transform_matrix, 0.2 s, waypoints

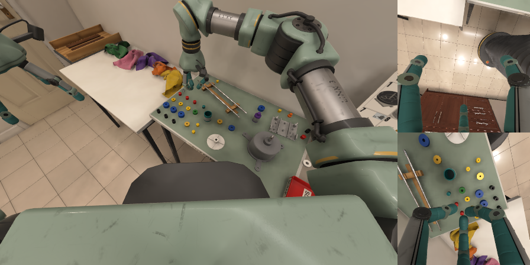R 566 5 182, 0 0 -100, 13 99 0, 14, tips 0 -22 143, 10 6 141, -10 6 141. L 374 388 312, 0 0 -100, 0 -100 0, 142, tips 0 82 147, 71 -41 147, -71 -41 147. Base. Camera 95 0 557, 53 -2 -85, -4 -100 0
right matrix: -0.992 0.128 -0.003 0.566 0.128 0.992 -0.003 0.005 0.003 -0.003 -1.000 0.182; gripper: 0.014; thumb: 0.000 -0.022 0.143; index: 0.010 0.006 0.141; middle: -0.010 0.006 0.141
left matrix: 1.000 0.000 -0.002 0.374 0.000 -1.000 -0.002 0.388 -0.002 0.002 -1.000 0.312; gripper: 0.142; thumb: 0.000 0.082 0.147; index: 0.071 -0.041 0.147; middle: -0.071 -0.041 0.147
base: 0.000 0.000 0.000

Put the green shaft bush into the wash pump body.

right matrix: -0.989 0.145 0.005 0.572 0.145 0.989 -0.004 0.002 -0.005 -0.004 -1.000 0.146; gripper: 0.024; thumb: 0.000 -0.026 0.147; index: 0.023 0.014 0.147; middle: -0.023 0.013 0.147
left matrix: 1.000 0.000 -0.002 0.374 0.000 -1.000 -0.002 0.389 -0.002 0.002 -1.000 0.312
